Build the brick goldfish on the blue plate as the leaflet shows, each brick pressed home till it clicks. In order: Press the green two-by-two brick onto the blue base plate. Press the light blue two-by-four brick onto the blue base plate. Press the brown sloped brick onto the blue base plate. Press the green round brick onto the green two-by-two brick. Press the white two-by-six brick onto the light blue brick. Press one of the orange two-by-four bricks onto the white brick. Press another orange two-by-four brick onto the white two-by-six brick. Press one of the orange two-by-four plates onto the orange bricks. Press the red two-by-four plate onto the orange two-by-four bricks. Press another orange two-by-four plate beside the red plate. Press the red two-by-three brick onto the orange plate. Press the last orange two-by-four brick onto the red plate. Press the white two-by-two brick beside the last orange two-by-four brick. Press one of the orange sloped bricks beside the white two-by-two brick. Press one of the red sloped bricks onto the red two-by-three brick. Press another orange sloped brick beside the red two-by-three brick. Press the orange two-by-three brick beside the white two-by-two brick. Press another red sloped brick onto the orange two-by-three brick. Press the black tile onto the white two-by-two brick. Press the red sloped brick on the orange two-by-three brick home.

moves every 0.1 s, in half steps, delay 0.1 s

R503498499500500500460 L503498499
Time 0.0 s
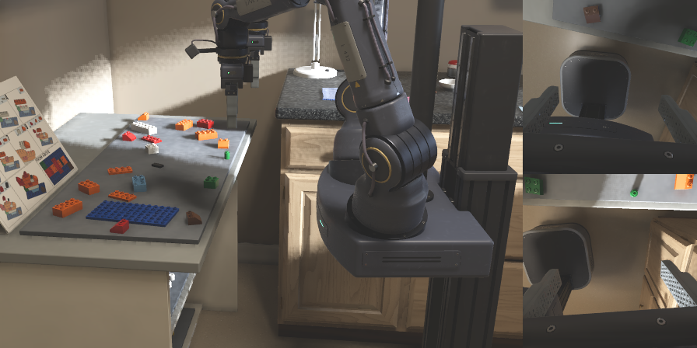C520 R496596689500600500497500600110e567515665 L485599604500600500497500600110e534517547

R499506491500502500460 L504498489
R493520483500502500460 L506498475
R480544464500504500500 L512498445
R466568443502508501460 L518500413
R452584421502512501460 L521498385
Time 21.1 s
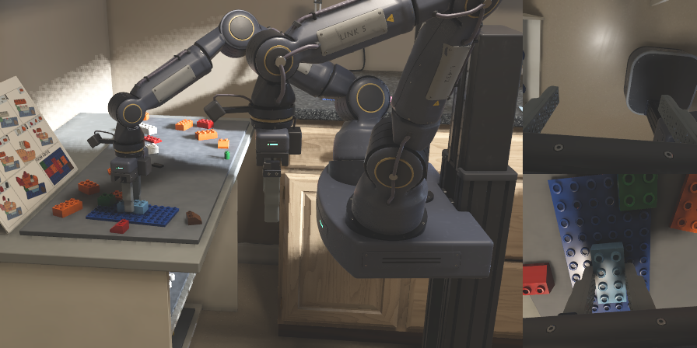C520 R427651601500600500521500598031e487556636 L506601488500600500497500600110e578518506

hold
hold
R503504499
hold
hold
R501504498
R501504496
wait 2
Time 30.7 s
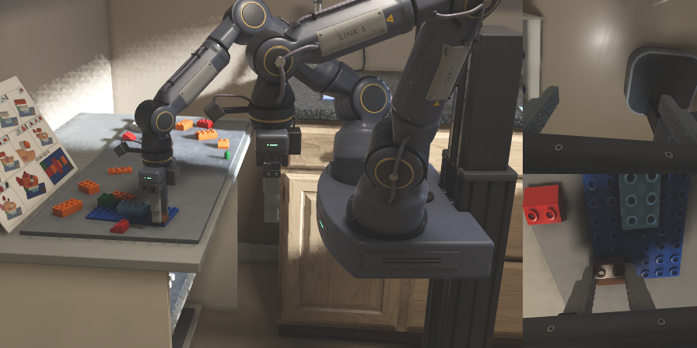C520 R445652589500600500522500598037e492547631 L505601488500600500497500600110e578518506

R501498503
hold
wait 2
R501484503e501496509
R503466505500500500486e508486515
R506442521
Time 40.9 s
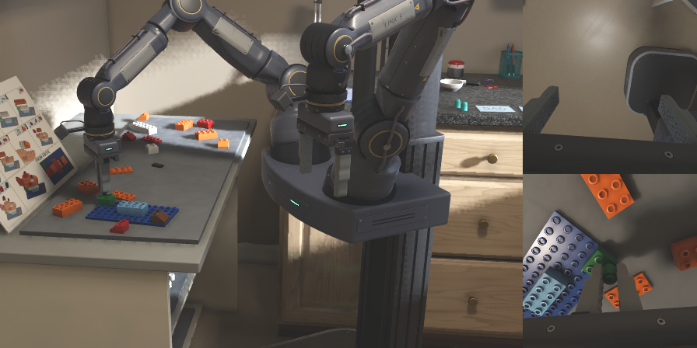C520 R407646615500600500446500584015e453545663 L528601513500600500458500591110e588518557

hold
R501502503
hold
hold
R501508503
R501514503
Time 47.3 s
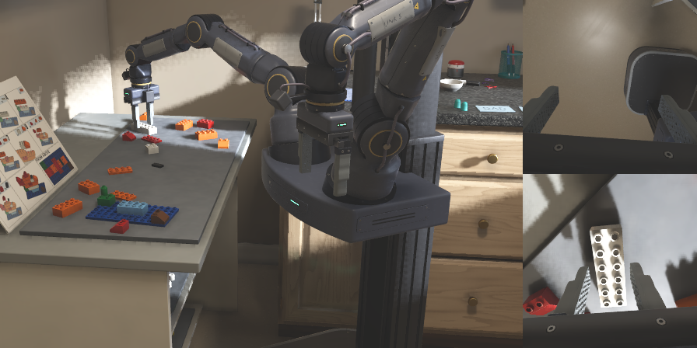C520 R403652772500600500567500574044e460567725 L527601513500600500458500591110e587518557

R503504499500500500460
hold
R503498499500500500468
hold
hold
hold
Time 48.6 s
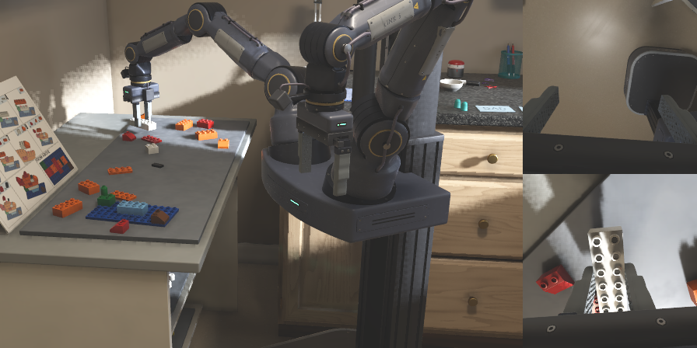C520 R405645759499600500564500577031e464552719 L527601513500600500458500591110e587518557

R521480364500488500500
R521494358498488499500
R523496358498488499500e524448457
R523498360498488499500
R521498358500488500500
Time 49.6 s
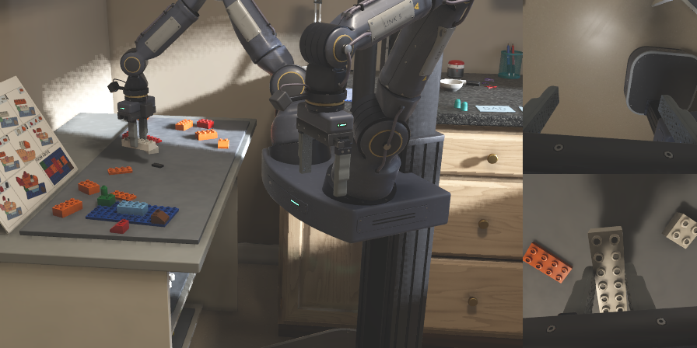C520 R415642685500600500546500589031e471529693 L528601513500600500458500591110e587518557

R523498360498488499500
R522498362498488499500
R520500361500488500500
R519500357500486500500e479508441
R519498357500486500500
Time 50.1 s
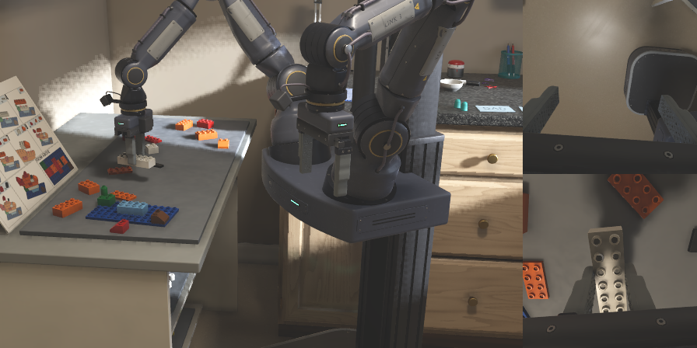C520 R420642649500600501536499593031e468529679 L528601513500600500458500591110e587518557

R521498358498488499500
R523498360498488499500
R521500359497488501500
R521500366499488502500
R518498386500490500500
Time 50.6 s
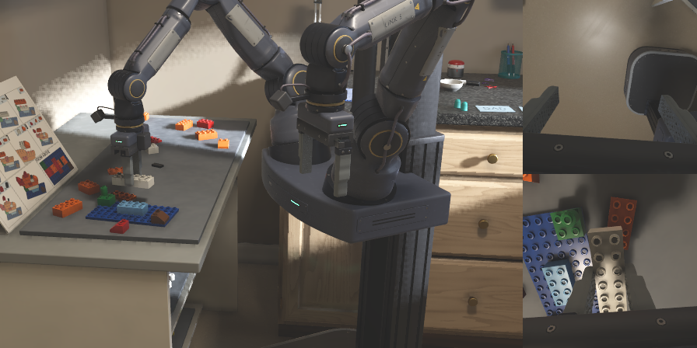C520 R425642613500600500525500597031e464533659 L528601513500600500458500591110e587518557

R513500416500492500500
R507506454
R505512478
R501510496
hold
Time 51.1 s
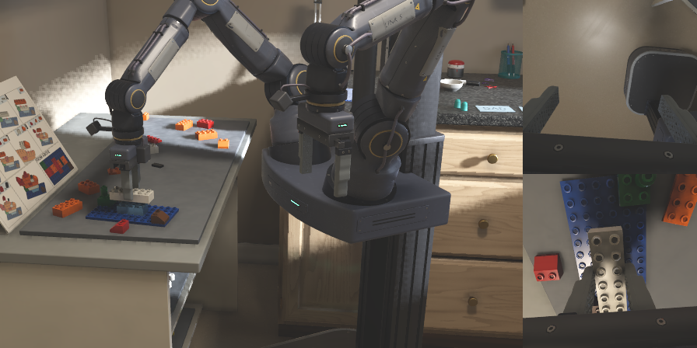C520 R427644600500600500522500598031e463537650 L528601513500600500458500591110e588518557

hold
R501498503
hold
hold
hold
R501500504
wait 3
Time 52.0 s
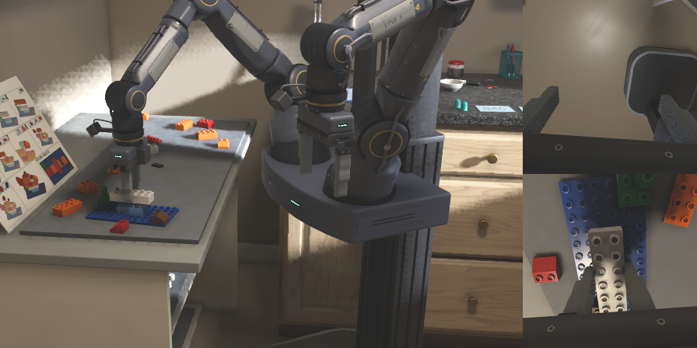C520 R427644601500600500522500598031e463537651 L528601513500600500458500591110e587518557

R501504503500498500500
R501508503
R501510503
R502508501
R502506501
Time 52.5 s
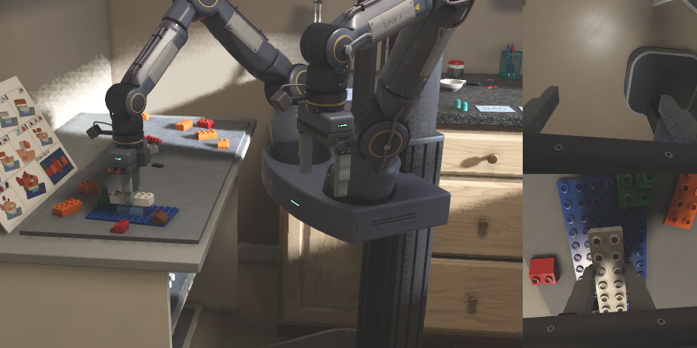C520 R427646601500600500521500598031e462538650 L528601513500600500458500591110e587518557

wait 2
R501508503
R503514503
R503522503
R503526503
R503526503
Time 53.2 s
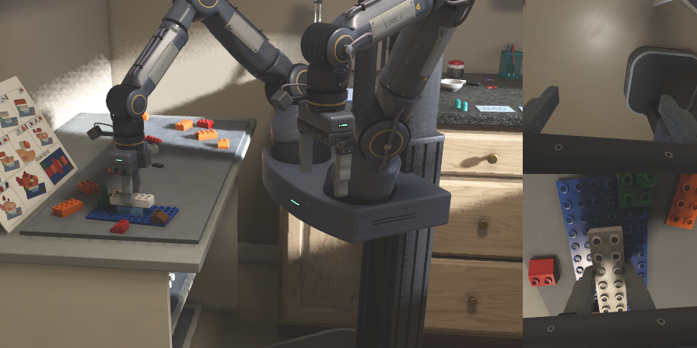C520 R427647601499600500521500598031e462538649 L528601513500600500458500591110e587518557

hold
hold
R503510503
R501500503499500497510
R501498503
R501498503500500500500
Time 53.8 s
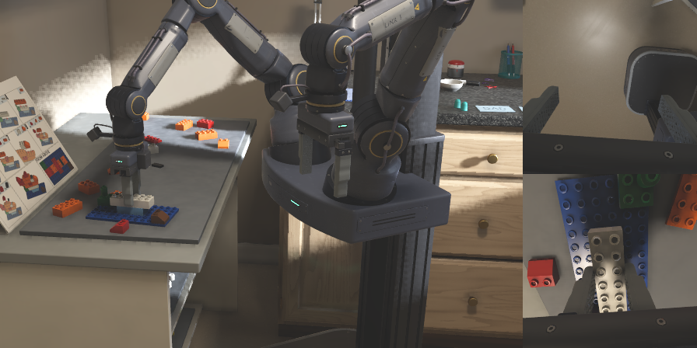C520 R427647601500600500521500598031e462538650 L528601513500600500458500591110e587518557

hold
hold
hold
R502484501
R499470502500498500500
R493462502500492500503
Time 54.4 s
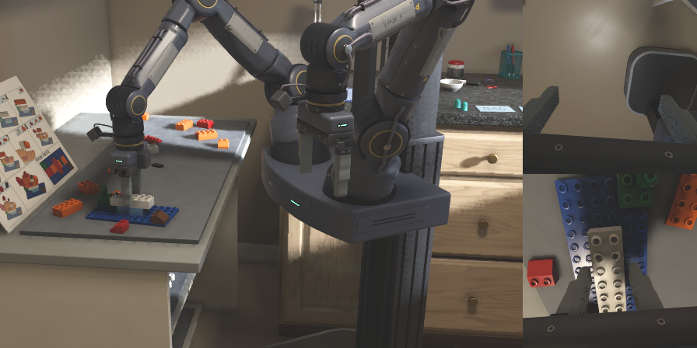C520 R427645601500600500521500598041e463537651 L528601513500600500458500591110e588518557

R482464503500484500500
R463478505498464499500
R441492506498444499500e462532519
R421500510500426500500e450550517
R411500509500418500500
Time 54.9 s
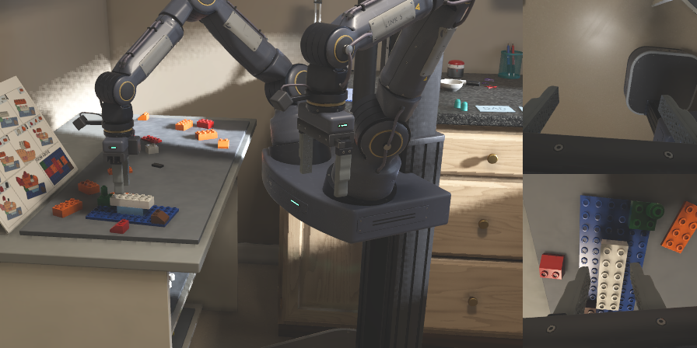C520 R417640601500600499490501599044e457541655 L528601513500600500458500591110e587518557

R409500508500414500500
R406500509500414500500
R413502509500418500500
R426506507500428500500
R446516505499446502500
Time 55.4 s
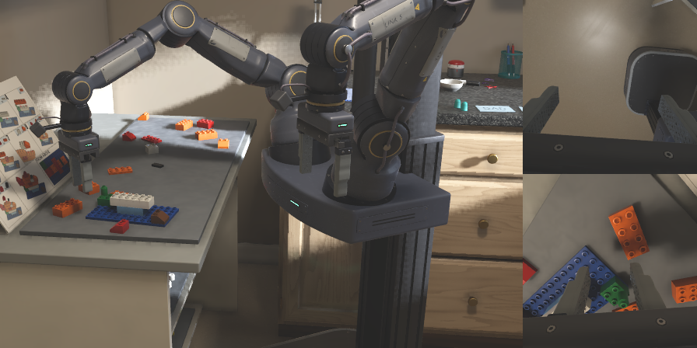C520 R394640603501600500426501567044e447558654 L528601513500600500458500591110e588518558

R465522503499466502500
R484516503
R495506503
hold
hold
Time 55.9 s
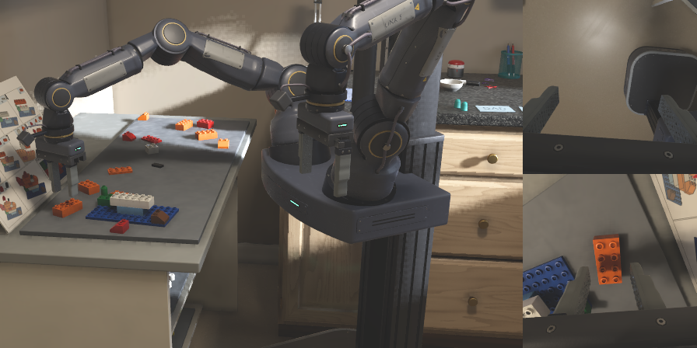C520 R388644604501600500413500550044e444563653 L528601513500600500458500591110e588518558

hold
hold
R503498499500498500500
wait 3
R503510503499502502500
R505522504
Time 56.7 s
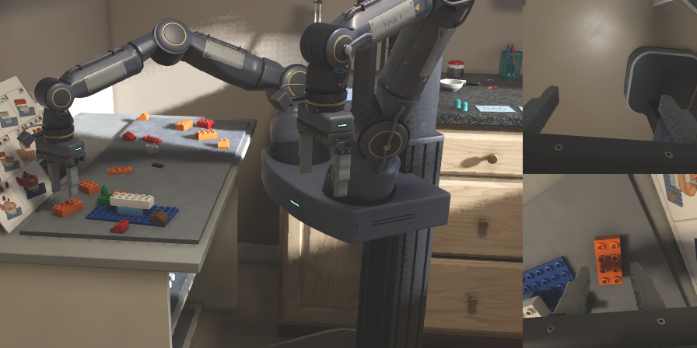C520 R388644603501600500413500549044e445563653 L528601513500600500458500591110e588518558

R505534504
R504538501
R502534501
R502524501499500502460
R501514503500500500460
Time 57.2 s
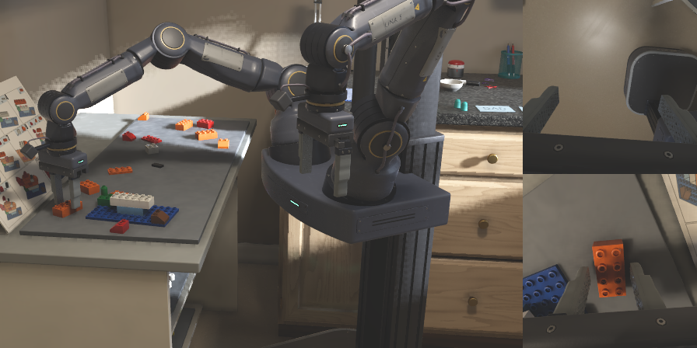C520 R388652604500600500413500550044e443566653 L528601513500600500458500591110e588518558

R501506503500500500460
hold
R502498501499500502465
hold
R501498503500500500500
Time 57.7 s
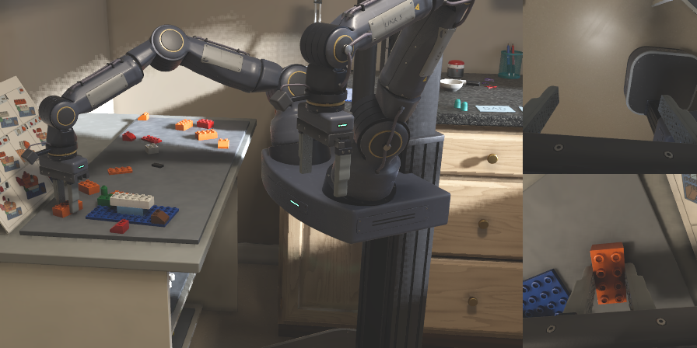C520 R388654604499600500414499550031e443566653 L528601513500600500458500591110e588518558

hold
hold
hold
hold
R511482499500510500500
R523462499500526500500
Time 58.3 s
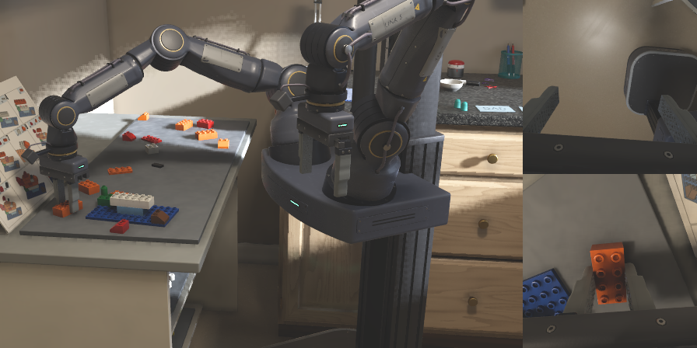C520 R388654604500600500414500551031e444566653 L528601513500600500458500591110e588518558

R542436499500548500500
R559422498500568500500
R572434498500582500500
R581458497500592500500e542430507
R583482498499594497500
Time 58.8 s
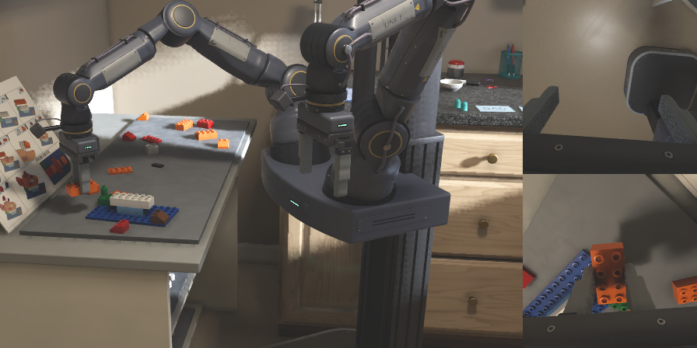C520 R402639603499600500452499588031e453547655 L528601513500600500458500591110e588518558

R578494498498590499500
R566498498500576500500
R551500498500560500500
R532506500500538500500
R514512502498518499500
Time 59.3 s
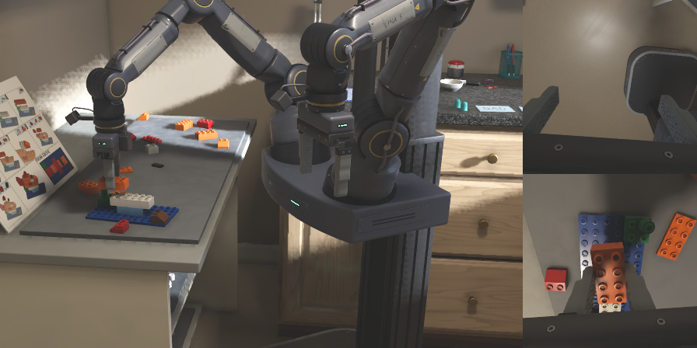C520 R418638602499600500517500598031e461538654 L528601513500600500458500591110e587518557

R504510501
R501504503
hold
hold
hold
R501504503
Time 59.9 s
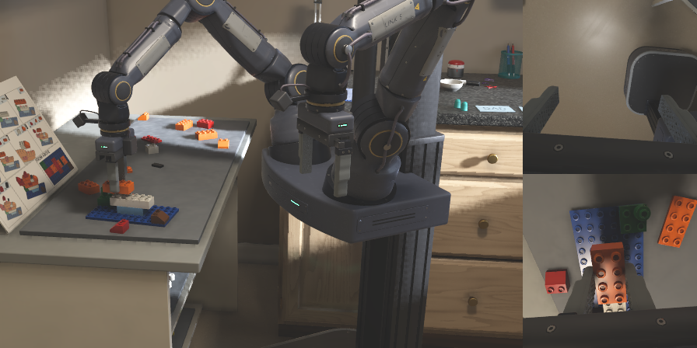C520 R419640602500600500521501598031e461538654 L528601513500600500458500591110e588518557

R501510503503500499500
R501512503
R499510502
R501506503
hold
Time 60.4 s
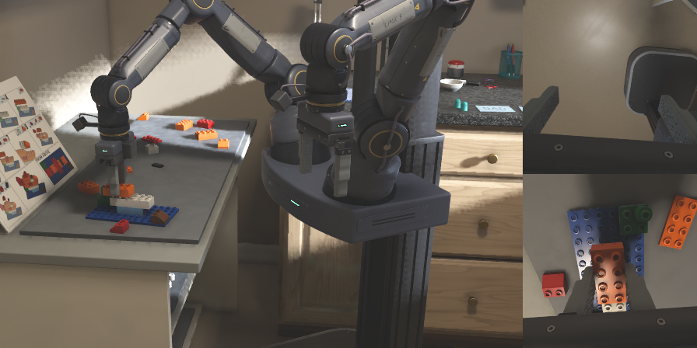C520 R419642602500600501521499598031e460539652 L528601513500600500458500591110e588518557

hold
R501508503
R503514503
R503518503
R503524503
hold
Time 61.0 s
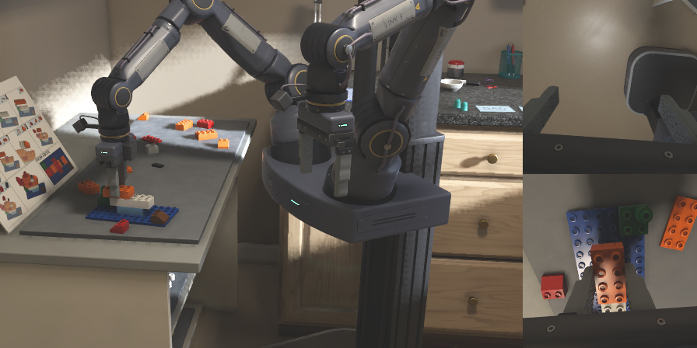C520 R419643602500600500521500598031e460540652 L528601513500600500458500591110e587518557

hold
R505520504
hold
R503518503
R503510503
R501500503500500500510
hold
R501498503
hold
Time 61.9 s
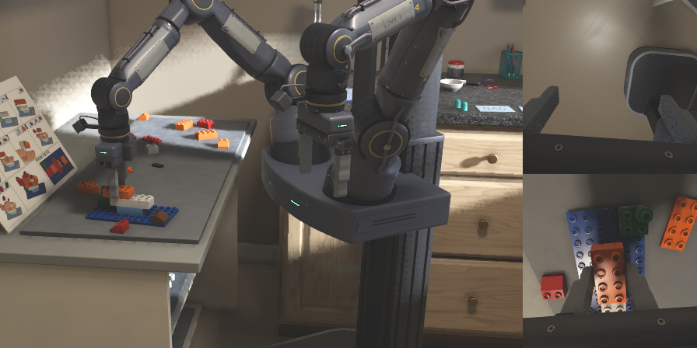C520 R419643602500600500521500598041e460540652 L528601513500600500458500591110e587518557

hold
hold
R502484501
R501466503
R503442505500498500503
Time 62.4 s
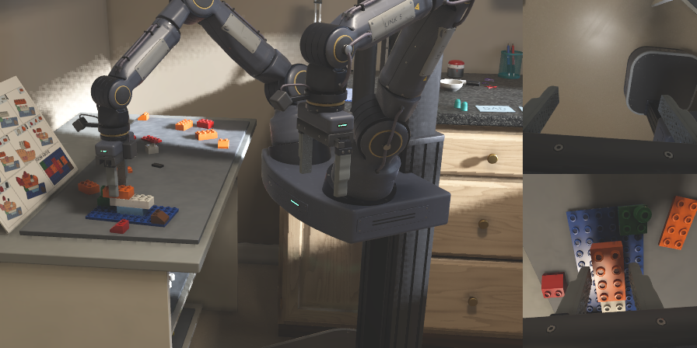C520 R419640602500600501521500598041e461538653 L528601513500600500458500591110e588518557

R506432515
R512446540500496500500
R519470571500492500500
R525490605500486500500
R530496626500484500500
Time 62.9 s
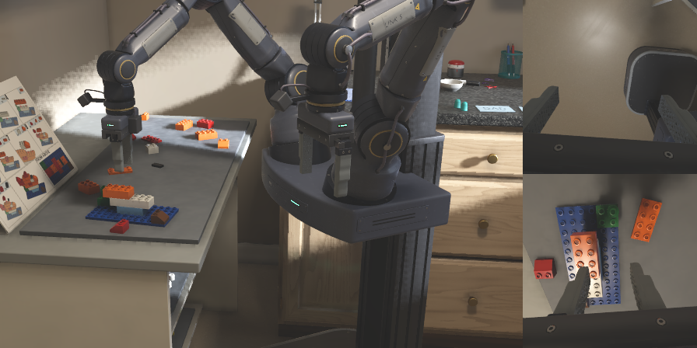C520 R423629616500600501515500599044e468529665 L528601513500600500458500591110e587518557

R534498635500484500500
R535498638500484500500
R536500642501482498500
R536500640501482498500
R536500640501482498500
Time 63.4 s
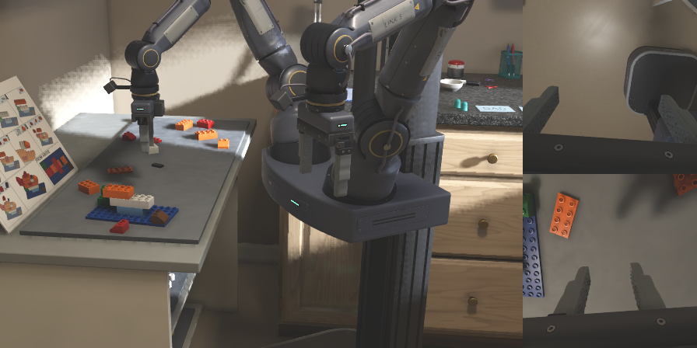C520 R431629651500600500500500600044e481521687 L528601513500600500458500591110e587518557

R536498636500484500500
R535498638500484500500
R534498640500482500500
R536500640502482501500
R536500636502482501500
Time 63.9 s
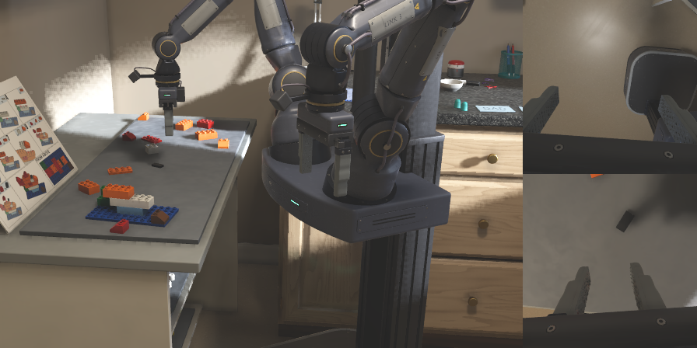C520 R440629687500600500484500599044e497518698 L528601513500600500458500591110e587518557

R536498636501482498500
R533498637501482498500
R534498640500482500500
R535500638502482501500
R535508638502482501500
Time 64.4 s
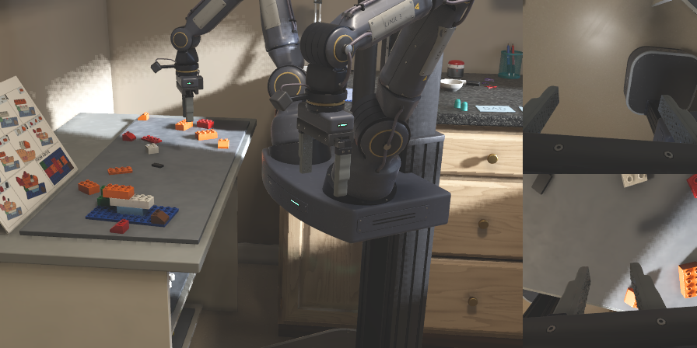C520 R449629722500600499469501595044e502517700 L528601513500600500458500591110e587518557

R534520635502482501500
R531544630500484500500
R529566617500486500500
R523566585503488499500
R515546551502492501500
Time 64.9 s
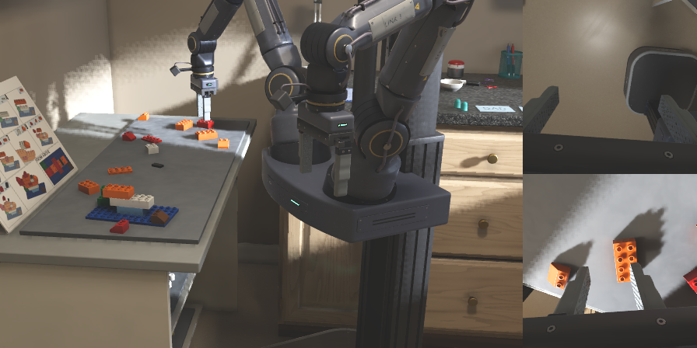C520 R456641753500600499457501590044e489526709 L528601514500600500458500591110e587518557

R508524521
hold
hold
hold
R500498500
